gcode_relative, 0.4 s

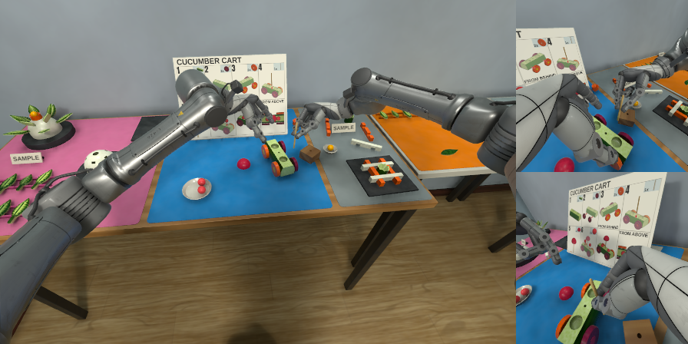R 747 -192 116, -31 67 -68, 92 40 -3, 0, tips 17 40 134, 18 58 136, 7 47 76, -11 45 67. L 698 -88 175, -19 -60 -78, -94 33 -2, 49, tips 11 -6 135, 16 -96 136, 7 -47 80, -10 -43 71. Base. Camera 138 -9 557, 71 -6 -71, -9 -100 0

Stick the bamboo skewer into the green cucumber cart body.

T1 G91 G1 X-9.5 Y42.2 Z0.7 A-0.1 B-1.0 C5.0 S0.5
T2 G91 G1 X-5.5 Y-10.7 Z19.5 A-4.6 B3.0 C3.2 S51.5
